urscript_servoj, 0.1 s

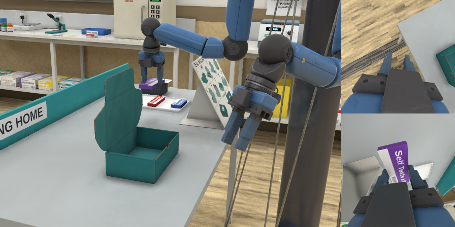R joints 47 -5 112 -16 -104 -87, 261 -498 189, -17 -21 -96, 58 -81 7, 57. L joints 1 -6 115 1 -82 -2, 496 222 220, 46 -1 -89, -2 -100 0, 34. Torso joints 827. Base. Camera 1080 796 546, -55 -78 -31, -82 57 2
servoj([0.8239, -0.0817, 1.9493, -0.2776, -1.8196, -1.5134]) # right
rq_move(101) # right
servoj([0.0251, -0.0984, 2.0115, 0.0202, -1.4347, -0.0411]) # left
rq_move(162) # left
set_torso([0.827])
set_base([0.000, 0.000, 0.0000])

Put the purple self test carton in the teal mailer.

servoj([0.6474, -0.1717, 2.0306, -0.2753, -1.8469, -1.3461]) # right
rq_move(114) # right
set_base([0.000, 0.000, 0.0001])
